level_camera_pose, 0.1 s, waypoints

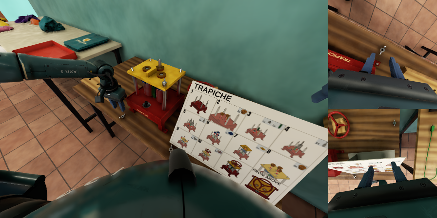R 374 181 187, 11 97 23, 90 0 -44, 50. L -227 445 412, 0 100 0, -91 0 40, 40. Base. Head 6 48. Camera 532, 0 74 67, 100 0 0
R593545297511597523590500456050 L443611353500600500409500540040 B500500500 E500500

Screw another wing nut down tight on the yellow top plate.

R593545297511597522589500455050 L443615353500600501409500541040 B501500500 E501500
